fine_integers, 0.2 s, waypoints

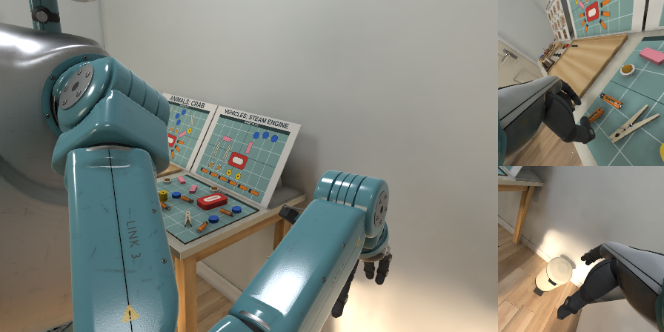R 351 -444 885, 0 0 -100, 100 0 0, 96, tips 15 -12 123, 21 106 124, 4 106 125. L 384 394 786, 0 0 -100, -23 -97 0, 17, tips 17 -23 106, 17 -67 108, 6 -43 74. Base. Camera -80 -613 1242, 67 66 -34, 71 -70 4
35055,-44433,88450,22197,22204,12,9600,1504,-1193,12310,2122,10563,12425,405,10616,12531,38438,39351,78636,-31177,3684,-19,1749,1656,-2282,10640,1747,-6726,10775,606,-4337,7421,0,0,0

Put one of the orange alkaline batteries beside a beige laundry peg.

35084,-44441,88421,22197,22204,11,9600,1501,-1190,12311,2123,10560,12426,403,10614,12531,38494,39325,78561,-31182,3689,-25,1486,1709,-2539,10642,1763,-6680,10776,589,-4306,7429,-4,26,1
